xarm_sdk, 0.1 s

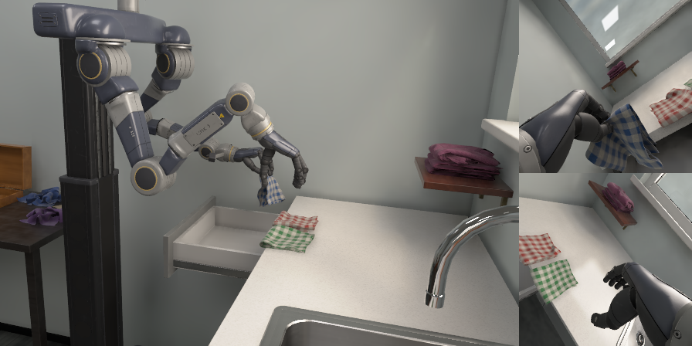R 536 -151 1127, 0 0 -100, 91 42 0, 65, tips 15 7 124, 21 87 126, 4 86 125, -12 87 122, -28 89 109. L 405 282 1028, 71 0 -70, -70 1 -71, 0, tips 14 -37 125, 22 -52 126, 2 -50 126, -13 -47 122, -28 -49 109. Base. Camera 749 -1254 1442, -23 94 -25, 97 25 5
right.set_servo_cartesian([536.1, -151.2, 1126.5, 180.0, -0.2, 115.1])
right.set_gripper_position(573)
right.move_thumb(15.0, 6.8, 124.4)
right.move_index(20.7, 86.6, 125.5)
right.move_middle(3.8, 86.5, 125.1)
right.move_ring(-12.1, 86.7, 121.9)
right.move_little(-27.9, 88.9, 109.2)
left.set_servo_cartesian([405.4, 282.0, 1028.3, -134.4, 0.2, -90.4])
left.set_gripper_position(0)
left.move_thumb(14.4, -37.1, 125.2)
left.move_index(21.6, -51.6, 126.1)
left.move_middle(1.5, -50.2, 126.0)
left.move_ring(-12.6, -47.5, 122.2)
left.move_little(-27.8, -48.7, 108.7)
base.move(0.0, 0.0, 0.0)

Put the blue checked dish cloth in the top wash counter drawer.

right.set_servo_cartesian([536.2, -151.3, 1126.5, 180.0, -0.2, 115.1])
right.set_gripper_position(574)
right.move_index(20.6, 86.8, 125.5)
right.move_middle(3.9, 86.7, 125.2)
right.move_ring(-12.1, 86.9, 122.0)
right.move_little(-27.7, 88.8, 109.2)
left.set_servo_cartesian([405.5, 282.6, 1022.4, -134.7, 0.3, -90.4])
left.move_thumb(20.8, -80.2, 101.5)
left.move_index(17.8, -24.8, 112.6)
left.move_middle(4.6, -38.3, 119.4)
left.move_ring(-12.5, -47.9, 121.2)
